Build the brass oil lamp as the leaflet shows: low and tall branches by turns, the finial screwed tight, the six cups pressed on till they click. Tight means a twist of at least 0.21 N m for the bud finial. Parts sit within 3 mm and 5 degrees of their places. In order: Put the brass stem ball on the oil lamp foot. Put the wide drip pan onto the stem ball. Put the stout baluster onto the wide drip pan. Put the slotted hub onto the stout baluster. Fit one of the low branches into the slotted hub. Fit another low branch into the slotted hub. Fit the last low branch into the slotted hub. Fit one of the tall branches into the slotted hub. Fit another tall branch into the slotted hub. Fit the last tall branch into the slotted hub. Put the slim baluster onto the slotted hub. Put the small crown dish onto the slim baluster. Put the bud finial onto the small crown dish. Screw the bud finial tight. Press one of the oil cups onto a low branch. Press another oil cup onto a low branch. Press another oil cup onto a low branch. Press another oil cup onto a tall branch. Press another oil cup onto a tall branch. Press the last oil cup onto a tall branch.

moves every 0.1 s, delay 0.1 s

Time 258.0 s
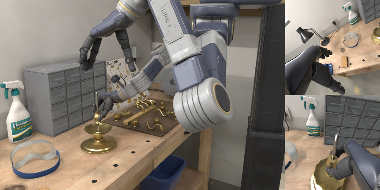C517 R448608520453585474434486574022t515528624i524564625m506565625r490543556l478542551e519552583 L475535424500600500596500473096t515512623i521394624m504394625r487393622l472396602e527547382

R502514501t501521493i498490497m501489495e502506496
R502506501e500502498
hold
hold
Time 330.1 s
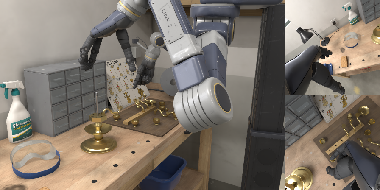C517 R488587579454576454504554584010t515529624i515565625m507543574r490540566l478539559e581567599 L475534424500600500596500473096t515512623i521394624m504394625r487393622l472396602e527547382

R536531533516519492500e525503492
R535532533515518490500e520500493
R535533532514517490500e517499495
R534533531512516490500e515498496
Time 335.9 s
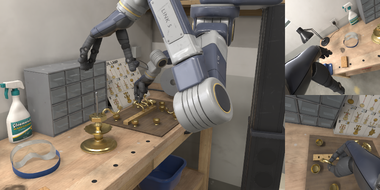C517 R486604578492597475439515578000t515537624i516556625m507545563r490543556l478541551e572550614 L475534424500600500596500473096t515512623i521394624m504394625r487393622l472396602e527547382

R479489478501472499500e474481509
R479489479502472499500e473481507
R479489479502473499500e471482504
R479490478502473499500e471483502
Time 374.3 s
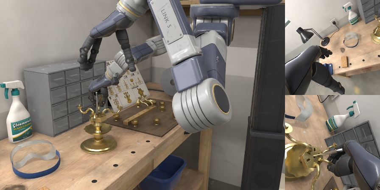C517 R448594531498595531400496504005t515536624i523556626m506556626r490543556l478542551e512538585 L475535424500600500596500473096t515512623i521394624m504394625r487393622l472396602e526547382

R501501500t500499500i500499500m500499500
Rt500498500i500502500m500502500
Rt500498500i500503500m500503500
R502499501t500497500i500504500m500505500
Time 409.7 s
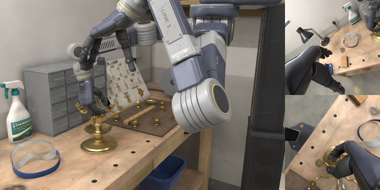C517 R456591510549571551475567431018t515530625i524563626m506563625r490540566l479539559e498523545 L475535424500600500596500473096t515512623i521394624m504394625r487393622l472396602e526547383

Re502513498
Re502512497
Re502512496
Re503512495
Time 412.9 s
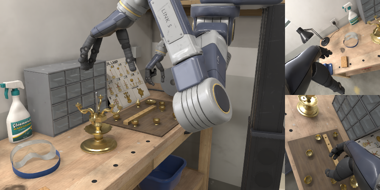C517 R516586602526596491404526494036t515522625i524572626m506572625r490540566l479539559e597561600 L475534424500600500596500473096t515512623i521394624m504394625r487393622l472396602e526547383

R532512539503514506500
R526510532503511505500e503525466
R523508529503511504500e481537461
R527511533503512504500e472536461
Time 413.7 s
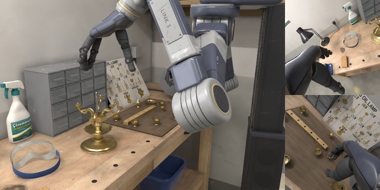C517 R543598637506600493407508536036t515522625i524572626m506572625r490540566l479539559e591581572 L475535424500600500596500473096t515512623i521394624m504394625r487393622l472396602e526547383

R537516544505513503500e481504501
R532514538504511503500e485502505
R525512529504508502500e488500506
R516509519503505501500e491500504
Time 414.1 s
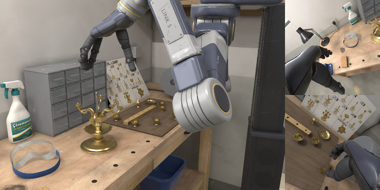C517 R556605654501600498414501551036t515522625i524572626m506572625r490540566l479539559e585582574 L475534424500600500596500473096t515512623i521394624m504394625r487393622l472396602e526547383

R508507509502503501500e493501501
R503504504
R501501501501501500500
hold
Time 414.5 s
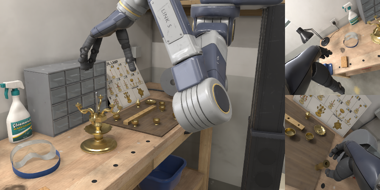C517 R558607656500600500416500554036t515522625i524572626m506572625r490540566l479539559e583583574 L475534424500600500596500473096t515512623i521394624m504394625r487393622l472396602e526547383

hold
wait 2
R500500498
hold
hold
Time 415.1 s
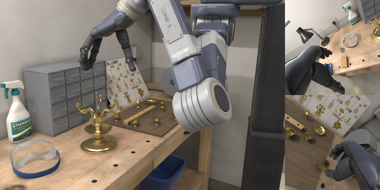C517 R558607656500600500416500554036t515522625i524572626m506572625r490540566l479539559e583583574 L475534424500600500596500473096t515512623i521394624m504394625r487393622l472396602e526547383

hold
R500507500t500507500i500494500m500495500
R499514500e492502497
R499516500i500494500m500495500e491502496
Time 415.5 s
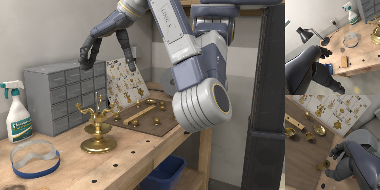C517 R558609656500600500416500554031t515524625i524570626m506570625r490540566l479539559e581583573 L475534424500600500596500473096t515512623i521394624m504394625r487393622l472396602e526547383

R500516499t500506500i500494500m500495500
R501514499t500505500i500494500m500495500
R501511499t500499500i500494500m500495500
R501505500i500494500m500495500
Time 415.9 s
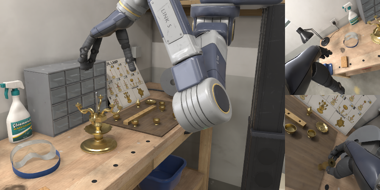C517 R557616656500600500416500554017t515531625i524562626m506564625r490540566l479539559e580584571 L475535424500600500596500473096t515512623i521394624m504394625r487393622l472396602e526547383

Ri500494500m500495500
Ri500494500m500495500
Ri500493500m500495500
Ri500494499m500495500
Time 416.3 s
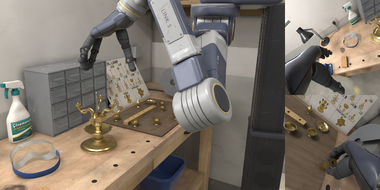C517 R557617656500600500416500554014t515528625i524556626m506558625r490540566l479539559e580584571 L475534424500600500596500473096t515512623i521394624m504394625r487393622l472396602e526547383

Rm500495500
R502500500t500506499i499496499m500499499
Rt501513497i499495499m500498498r500500498l500500499
Rt501518495i498493497m500495496r500500497l501500497
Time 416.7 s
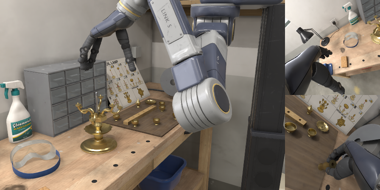C517 R557617656500600500416500554011t515528625i524552626m506555626r490540566l479539559e580584571 L475534424500600500596500473096t515512623i521394624m504394625r487393622l472396602e526547383

Ri498492497
R501498500t502516496i497491497m499492497r500500497
R501492500r500500497l501500497
R499486498500499500500
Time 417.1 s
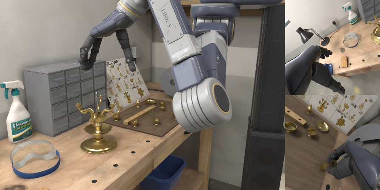C517 R557616656500600500416500554008t514530624i524552626m506555625r490540562l479539556e580584571 L475534424500600500596500473096t515512623i521394624m504394625r487393622l472396602e526547383

R492481491500498500500r500500497
R483479483500497500500t503518495r500500497l500500498
R473479472500495500500i498491496
R465479463500492500500r500501498l500501498
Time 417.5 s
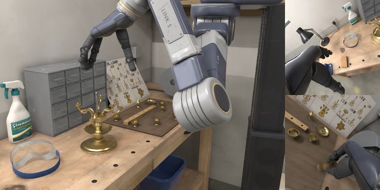C517 R552608651500600500414500551008t514529625i524551626m506554625r491540559l479539553e578585568 L475534424500600500596500473096t515512623i521394624m504394625r487393622l472396602e526547383

R461479459499491500500m500493496
R461479458499491500500
R461479458500491501500t504517495m500492496r499501499l500501499
R461479459500490501500
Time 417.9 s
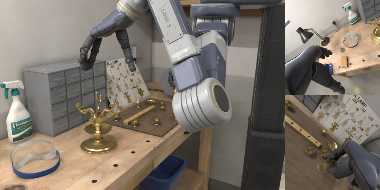C517 R535600633501600500408500539007t514530625i525551625m506555625r491541558l479540552e575587561 L475535424500600500596500473096t515512623i521394624m504394625r487393622l472396602e526547383

R461479459499489500500
R462480459499490500500r500501499l500501499
R462480459499490501500
R461479458499490501500
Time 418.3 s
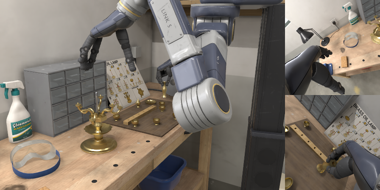C517 R518591614500600500403500525007t515530625i525551626m507555625r490542557l479541551e574587560 L475534424500600500596500473096t515512623i521394624m504394625r487393622l472396602e526547383

R462479458500491500500e496498515
R463479458500491500500e494496520
R464479458499492500500e489495523
R464479457499493501500e483493524
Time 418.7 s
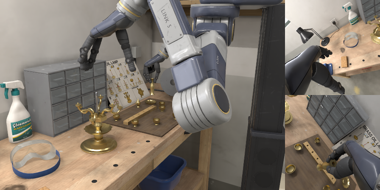C517 R501582595501600500401501511007t515530625i525551626m507555625r490542556l478542551e570585568 L475534424500600500596500473096t515512623i521394624m504394625r487393622l472396602e526547383

R464480456500496501500
R464480456
R465480455
R466480454
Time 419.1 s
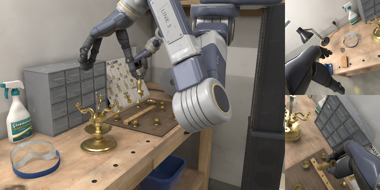C517 R484573575500600501400500506007t515530625i525551626m507555625r490542556l478542551e557580578 L475535424500600500596500473096t515512623i521394624m504394625r487393622l472396602e526547383

R467480454
R468480454t505517495i496491497r500501499
R469480453
R469480452e453474494
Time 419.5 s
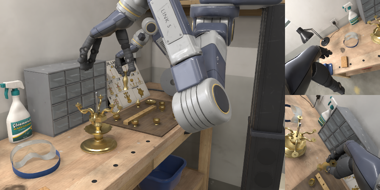C517 R470565555500600500400500506008t516530625i525552626m507555625r490542556l478542551e536571579 L475535424500600500596500473096t515512623i521394624m504394625r487393622l472396602e526547383

R469481452e455472489
R469481453
R471482455
R474484458
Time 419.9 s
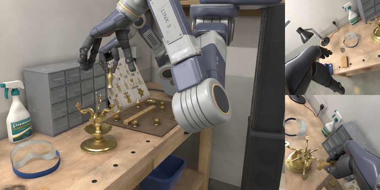C517 R455557533500600500400500506008t517530625i524552626m507554625r490543555l478542550e517558571 L475535424500600500596500473096t515512623i521394624m504394625r487393622l472396602e526547383

R481492470t502518494
R489501482
R496506493
R500507500
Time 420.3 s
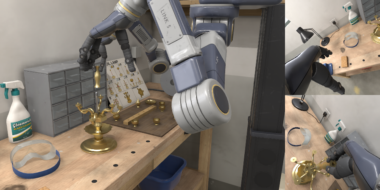C517 R448555520500600500400500506008t516530625i524551626m507554625r490543555l478542550e512555565 L475535424500600500596500473096t515512623i521394624m504394625r487393622l472396602e526547383

R501505502
R502501502
hold
R502498501500499500500
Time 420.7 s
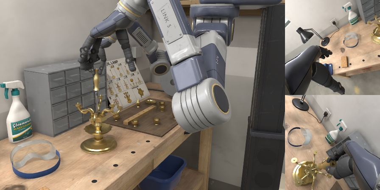C517 R448557521500600500400500506008t516529625i524551626m507554625r490543555l478542550e513556565 L475535424500600500596500473096t515512623i521394624m504394625r487393622l472396602e526547383

hold
hold
Rt501518495
hold
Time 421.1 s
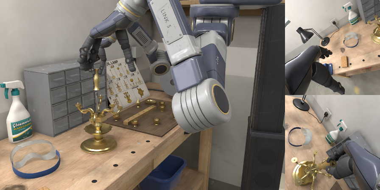C517 R448557521500600500400500505008t516529625i524551626m507554625r490543555l478542550e513556565 L475535424500600500596500473096t515512623i521394624m504394625r487393622l472396602e526547383

R502499501
R502499502
hold
Ri498492497
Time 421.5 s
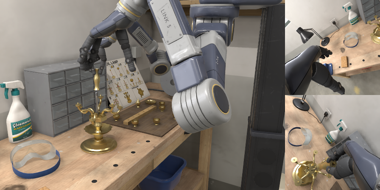C517 R448557521500600500400500505008t515529625i524551626m507554625r490543555l478542550e513556566 L475535424500600500596500473096t515512623i521394624m504394625r487393622l472396602e526547383

hold
hold
R500502498505500499500
R498504496509500498500
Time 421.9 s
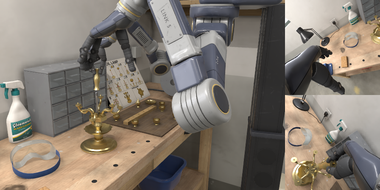C517 R448557521501600503400500505008t515529625i525550626m507554625r490543555l478542550e513555565 L475535424500600500596500473096t515512623i521394624m504394625r487393622l472396602e526547383

R498502497507500498500
hold
hold
hold
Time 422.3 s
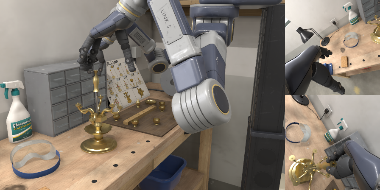C517 R447558520502600509400502505008t515529625i525550626m507554625r490543555l478542550e511553564 L475535424500600500596500473096t515512623i521394624m504394625r487393622l472396602e526547383

hold
Rt504519494i497493497
hold
hold
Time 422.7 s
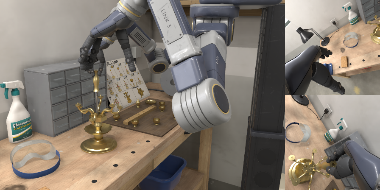C517 R447558520502600509400502505009t515529625i524550626m507554625r490543555l478542550e511553564 L475535424500600500596500473096t515512623i521394624m504394625r487393622l472396602e526547383

hold
hold
R501501500502500499500
R501503499504500498500
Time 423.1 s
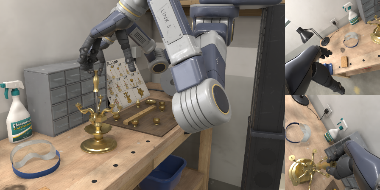C517 R447559520503599510400502505009t515528625i524550626m507554625r490543555l478542550e511553563 L475535424500600500596500473096t515512623i521394624m504394625r487393622l472396602e526547383

R501504499
R501504500
R502504501
R502503502
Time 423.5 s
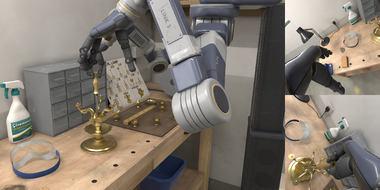C517 R446561520504599513400504505009t515528625i524550626m507554625r490543555l478542550e511553563 L475535424500600500596500473096t515512623i521394624m504394625r487393622l472396602e526547383

R502501501500500500500
hold
hold
Rt503520494i498494498
R502500501
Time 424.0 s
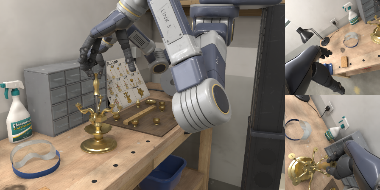C517 R447562520504599513400504505008t515528625i524550626m507554625r490543555l478542550e511554563 L475535424500600500596500473096t515512623i521394624m504394625r487393622l472396602e526547383

R501508501
R501519501e506507503
R502528501
R501533501500500500500
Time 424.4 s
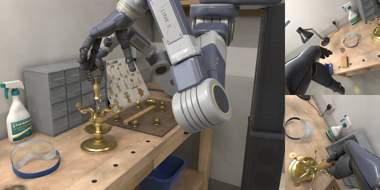C517 R446569520504599513400504505008t516529624i524551626m507554625r490543555l478542550e514557564 L475535424500600500596500473096t515512623i521394624m504394625r487393622l472396602e526547383

R501535501
R502532501
R501524501
R501514501
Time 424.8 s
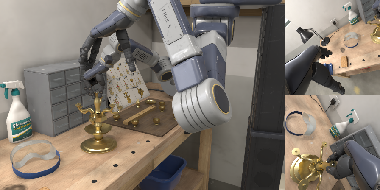C517 R446583520505599513400504505008t516529625i524551626m507554625r490543555l478542550e520564564 L475535424500600500596500473096t515512623i521394624m504394625r487393622l472396602e526547383

R501506501
hold
hold
hold
R501502501t501510498i499497499m499496498
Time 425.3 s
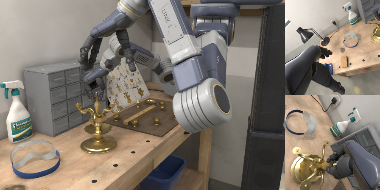C517 R446585520504599513400504505008t516529625i524551626m507554625r490543555l478542550e520564564 L475535424500600500596500473096t515512623i521394624m504394625r487393622l472396602e526547383

Rt500501500i500501500m500500501
Rt500499500i500502500m500502500
Rt500498500i500505501m501503500
Rt500498500m500504500
R502499501t500494499i501513500m500510500r500499502l500499501
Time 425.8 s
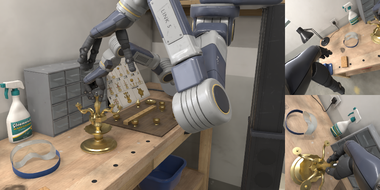C517 R446585520505599513400504505013t515525625i523551626m507556625r490543555l478542550e520564564 L475535424500600500596500473096t515512623i521394624m504394625r487393622l472396602e526547383

R502492500t500490499i500520498m500513500r500498506l500498505
R501485499t500493499i500518499r500499505l500499504
R500479498t500499500i500510499m500506500r500499503l501498504
R500477497t500505500r500499505l501499504
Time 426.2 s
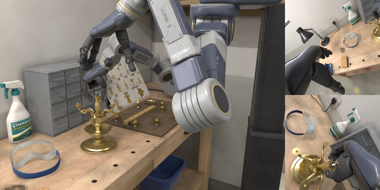C517 R446581519505599513400504505037t515517624i523570625m507569625r490541560l478540555e518562564 L475535424500600500596500473096t515512623i521394624m504394625r487393622l472396602e526547383

R501481498t500506500l501499504e489488499
R501487499i500499500r500500504
R501493500
Rl500500501
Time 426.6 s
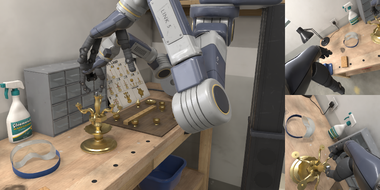C517 R446574518505599513400504505032t515523624i523570625m507570625r490540565l479539559e515559563 L475535424500600500596500473096t515512623i521394624m504394625r487393622l472396602e526547383

hold
hold
R503498509t500491500i500509500m500509500r500500501
R506498519t500483500i500518500m500518500
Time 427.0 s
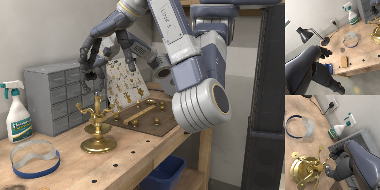C517 R446574519505599513400504505034t515522624i523571625m507571625r490540566l479539559e515559564 L475535424500600500596500473096t515512623i521394624m504394625r487393622l472396602e526547383

R511503533499501500500t500476500i500525500m500524500
R517509544m500518500
R522512552499500501500
R525514555498500501500e543523525
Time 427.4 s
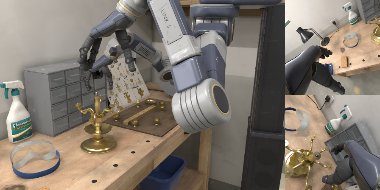C517 R452577537504599512400503506081t515499624i523595625m507595626r490540566l479539559e527567573 L475535424500600500596500473096t515512623i521394624m504394625r487393622l472396602e526547383

R527515556498501501500e546522520
R527516556498501501500e548521512
R527516555498501501500e547520505
R527516555498501501500e545517499
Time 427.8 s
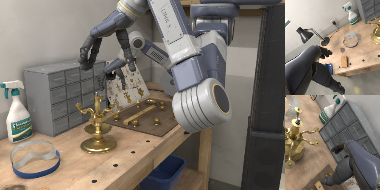C517 R463584562502600508400502507083t515498624i523596625m507596625r490540566l479539559e548576580 L475535424500600500596500473096t515512623i521394624m504394625r487393622l472396602e526547383

R527516556498501501500
R527516556498501501500
R527517556498501501500
R527518556
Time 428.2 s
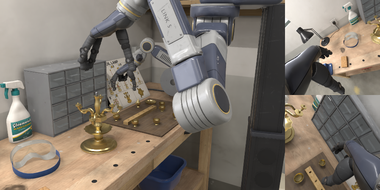C517 R474592586501600505400500509083t515498624i523596625m507596625r490540566l479539559e564582576 L475535424500600500596500473096t515512623i521394624m504394625r487393622l472396602e526547383

R526519555499501501500
R525519555498501501500
R526519555498501501500e512498507
R526519556
